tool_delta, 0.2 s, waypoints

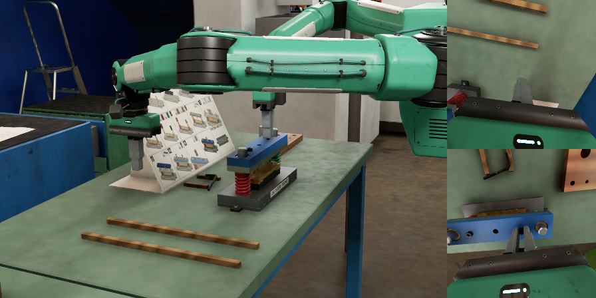R 106 371 1511, 0 100 0, 36 0 93, 11. L -210 392 1320, 0 100 0, -90 0 44, 0. Base. Camera 513, -1 26 96, 100 3 0

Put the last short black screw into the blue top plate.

R500501503499500558489 L500500500500500500501
